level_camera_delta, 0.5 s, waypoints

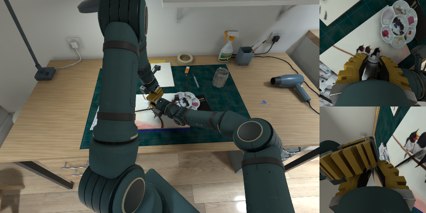R -46 644 539, -74 18 64, 23 97 -1, 9. L -19 638 577, 31 94 10, 73 -17 -66, 24. Camera 762, 0 79 61, 100 0 0

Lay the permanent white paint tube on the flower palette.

R500500500500500500518 L500500500500500500495
